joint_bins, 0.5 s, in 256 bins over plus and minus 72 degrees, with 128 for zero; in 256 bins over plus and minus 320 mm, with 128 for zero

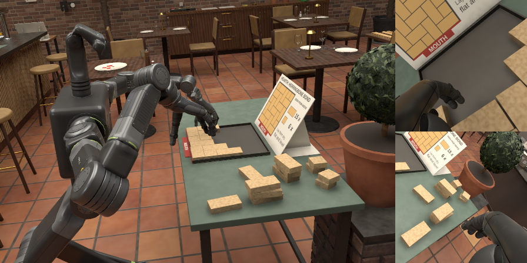R joints 108 81 -59 128 -78 91 -149, 331 -289 349, 0 0 -100, 94 35 0, 96, tips 15 -12 123, 21 106 124, 4 106 125, -13 107 122, -28 104 102. L joints 78 69 -79 94 74 -62 23, 505 397 85, -19 1 -98, -98 7 19, 74, tips 15 -3 125, 24 -92 125, 6 -92 125, -10 -40 66, -21 -39 59. Torso joints 269. Base. Camera 198 -1231 783, 15 90 -41, 98 -19 -7

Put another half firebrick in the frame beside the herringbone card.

128 128 128 128 128 128 128 255 128 128 128 128 128 128 128 128 128 128 128 128 128 128 128 150 117 134 121 115 110 155 196 128 128 128 128 128 128 128 128 128 128 128 128 128 128 128 127 128 128 128
